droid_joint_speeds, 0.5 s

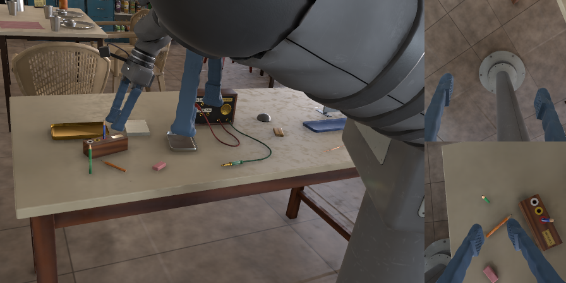R joints 114 -18 135 91 -72 -69 -83, 632 -305 135, 30 23 -93, 55 -83 -2, 37. L joints 113 31 -86 117 -104 116 -142, 383 71 336, 0 0 -100, -20 -98 0, 124. Camera 333 629 545, 4 -91 -42, -99 -10 11

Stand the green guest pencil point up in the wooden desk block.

[-0.08, -0.02, 0.02, -0.12, 0.04, 0.02, -0.05, 0.70, 0.00, 0.00, 0.00, 0.00, 0.00, 0.00, 0.00, 0.00]
